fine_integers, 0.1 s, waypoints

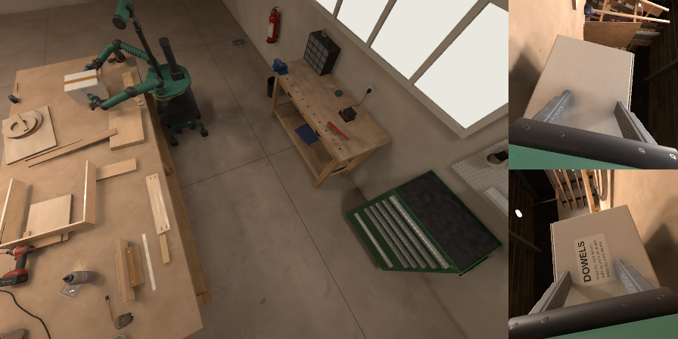R 730 -137 131, 55 84 -1, -1 -1 -100, 79. L 731 131 132, 54 -84 0, 1 1 100, 79. Base. Camera -127 2118 1493, -21 -40 -89, -92 40 4
73039,-13661,13065,-15371,4580,-4542,7947,73063,13106,13199,15151,4593,4422,7930,0,0,0

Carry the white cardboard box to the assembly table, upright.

73303,-11773,9250,-15235,4295,-4280,7915,73225,11334,9110,15269,4263,4240,7903,79,6,0
